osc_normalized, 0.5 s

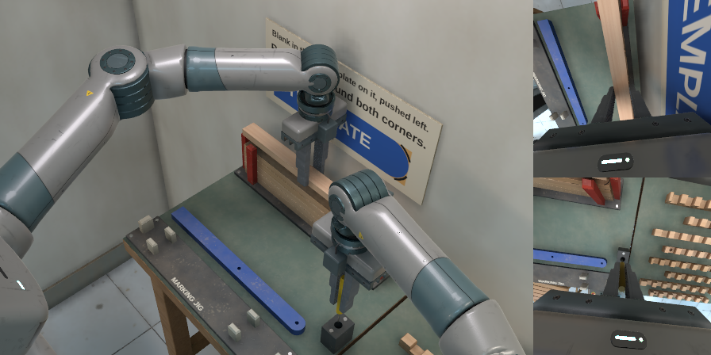R 578 -46 933, -2 0 -100, 0 -100 0, 12. L 743 200 947, -1 0 -100, 100 0 -1, 33. Base. Camera 86 -416 1861, 46 52 -72, 75 -66 -1

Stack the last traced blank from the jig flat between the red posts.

[0.002, -0.001, 0.001, 0.000, 0.000, 0.000, 1.00, 0.004, 0.003, -0.001, 0.000, 0.000, 0.000, 1.00, 0.000, 0.000, 0.000]
